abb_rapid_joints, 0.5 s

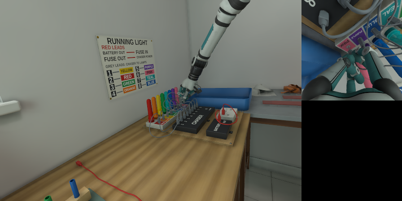R joints 34 52 83 35 27 -61, 685 -346 70, 45 0 -89, 89 -3 45, 24, tips 0 31 92, 11 -1 142, 10 -6 122, 8 -15 110, -12 -2 143. Torso joints 659. Base. Camera 308 489 319, 59 -77 -24, -80 -58 -13
MoveAbsJ [34.1,52.0,82.9,34.6,26.5,-61.2], vmax, fine, tool0;
g_MoveTo 23.5;
Set_thumb [0.0,30.9,92.0];
Set_index [10.6,-1.1,142.3];
Set_middle [9.6,-6.1,121.9];
Set_ring [7.5,-15.3,109.8];
Set_little [-11.6,-2.2,142.9];
Set_torso [659.4];
Set_base [0.0,0.0,0.0];

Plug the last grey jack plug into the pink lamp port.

MoveAbsJ [34.0,51.9,83.0,34.6,26.4,-61.0], vmax, fine, tool0;
g_MoveTo 23.9;
Set_thumb [0.0,27.6,100.0];
Set_index [-1.5,-0.9,135.2];
Set_middle [6.2,-9.1,116.5];
Set_ring [13.2,-17.7,98.6];
Set_little [1.1,-0.8,135.0];
Set_base [0.0,-0.1,0.0];
